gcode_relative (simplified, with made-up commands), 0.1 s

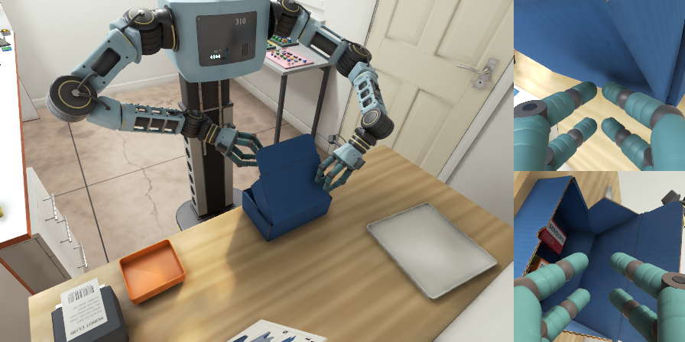R 364 -26 962, 63 69 -35, 22 28 94, 17, tips 19 -17 131, 19 17 131, -19 17 131, -19 -17 131. L 536 107 933, -2 -64 -77, -2 77 -64, 3, tips 19 10 131, 19 -10 131, -19 -10 131, -19 10 131. Base. Camera 951 -404 1513, -63 41 -66, 50 86 5

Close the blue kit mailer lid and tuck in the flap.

T1 G91 G1 X-2.9 Y18.8 Z14.3 A0.3 B-0.3 C3.5 S34.9
T2 G91 G1 X0.0 Y0.0 Z0.0 A0.0 B0.0 C0.0 S3.7
